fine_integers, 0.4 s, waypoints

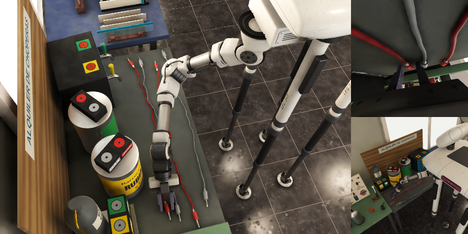R 643 358 18, 7 72 -69, -99 11 0, 32. Base. Camera 708 740 1305, -13 -51 -85, -97 24 0
64278,35821,1838,-16363,18230,7073,3208,0,0,0

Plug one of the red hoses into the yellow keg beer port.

64224,35820,1254,-16339,18167,7071,3208,0,1,1
